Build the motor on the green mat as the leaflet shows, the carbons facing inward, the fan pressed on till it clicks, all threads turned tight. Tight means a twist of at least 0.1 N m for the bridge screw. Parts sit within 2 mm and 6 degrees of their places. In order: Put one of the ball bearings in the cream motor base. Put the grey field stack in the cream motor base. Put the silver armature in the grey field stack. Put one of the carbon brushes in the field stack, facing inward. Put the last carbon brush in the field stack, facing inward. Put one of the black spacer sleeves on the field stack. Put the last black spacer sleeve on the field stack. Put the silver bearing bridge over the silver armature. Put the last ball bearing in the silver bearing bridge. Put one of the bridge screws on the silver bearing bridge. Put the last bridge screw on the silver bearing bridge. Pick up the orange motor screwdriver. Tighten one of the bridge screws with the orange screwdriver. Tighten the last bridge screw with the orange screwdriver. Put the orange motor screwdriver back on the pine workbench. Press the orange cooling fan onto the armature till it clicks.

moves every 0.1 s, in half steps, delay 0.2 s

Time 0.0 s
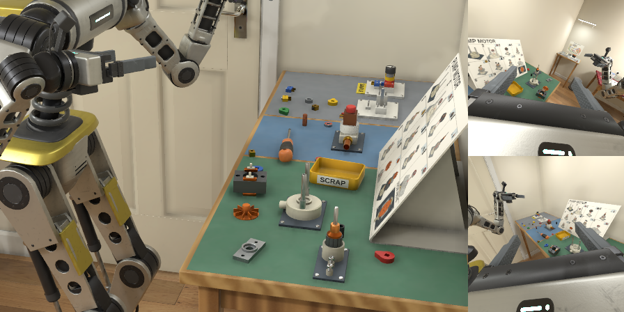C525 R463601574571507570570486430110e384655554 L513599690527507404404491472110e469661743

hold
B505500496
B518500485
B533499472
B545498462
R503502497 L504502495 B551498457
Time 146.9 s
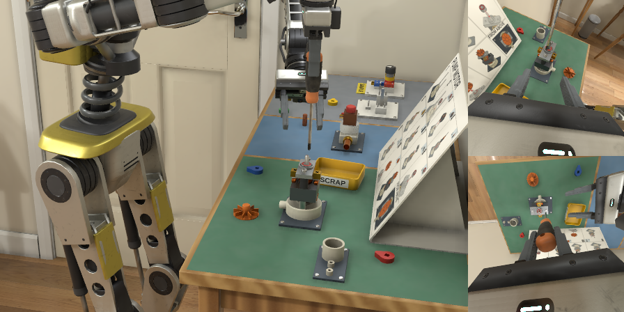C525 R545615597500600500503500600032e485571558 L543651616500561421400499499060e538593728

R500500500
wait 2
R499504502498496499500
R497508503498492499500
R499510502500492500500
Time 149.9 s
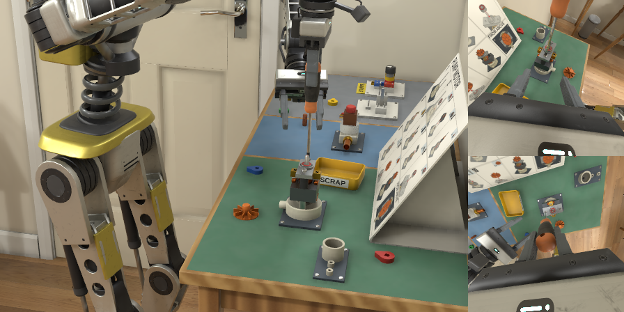C525 R545620597500600499458499409032e483561562 L543651617500561421400499499060e538593728

R500510503503616500500
R500510503501616498500
R500510503501606498500
R502508501503566500500
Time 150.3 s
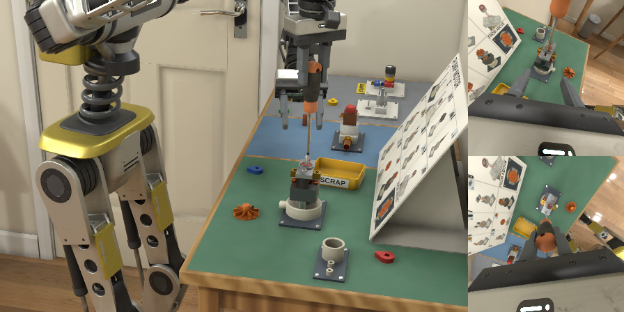C525 R545620597500600500404500473032e482557564 L543651617501561421400499499060e538593728

R502508501503524500500
hold
hold
R502504501501496498500
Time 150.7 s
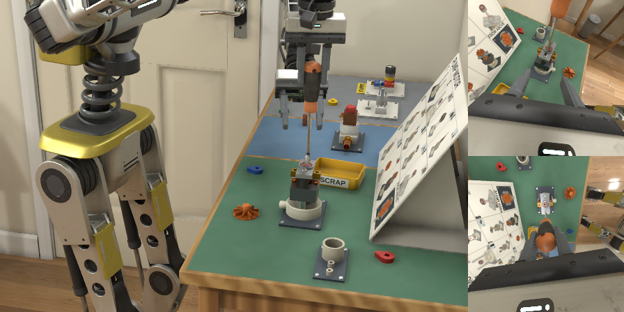C525 R545620597500600500400500502032e481556564 L543651617500561421400499499060e538593728

R502500501501494498500
R502496501503492500500
R502492501501484498500
R502492501501448498500
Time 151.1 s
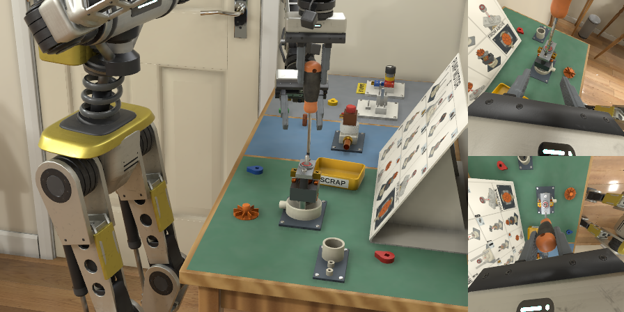C525 R545619597500600500400500498032e481556564 L543651616500561421400499499060e538593728

R500496500500410500500
R500500500500392500500e506514492
R502500501500388500500
R502500501500388500500
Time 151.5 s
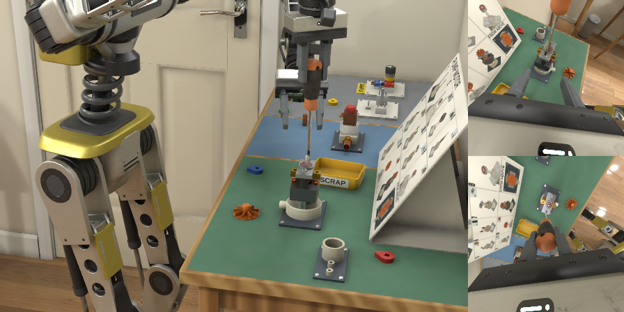C525 R545618597500600500424500434032e482558562 L543651616500561421400499499060e538593728

R500500500500390500500
R500500500500390500500
R499500502500388500500 L500500500
R500500503500388500500
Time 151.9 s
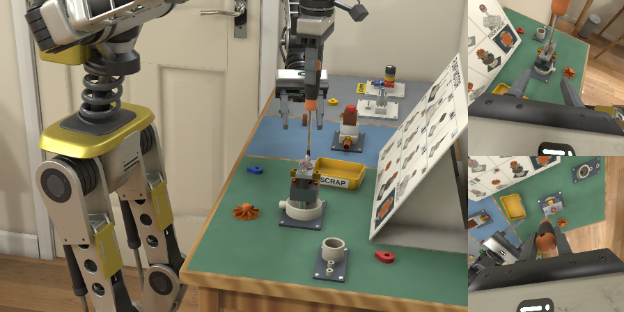C525 R545618597500600500499500400032e483562561 L543651617500561421400499499060e538593728

R500500500500388500500e504510498
R500500500500388500500
R499500502498388499500
R499500502500388500500
